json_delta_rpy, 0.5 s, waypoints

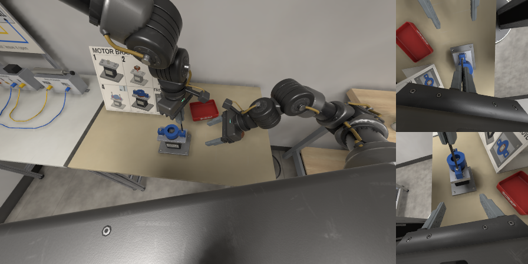R 387 -96 992, 18 71 -68, 97 -25 0, 80. L 418 10 1064, 0 0 -100, -78 62 0, 5. Base. Head -8 59. Camera 117 -10 1466, 51 -8 -86, -15 -99 0

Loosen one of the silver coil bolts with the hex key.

{"right": {"position": {"x": -0.1, "y": -0.2, "z": 0.0}}, "left": {"position": {"x": 1.0, "y": -0.9, "z": 0.1}, "rotation": {"roll": 0.0, "pitch": 0.0, "yaw": -36.5}, "grip": 0.00}}
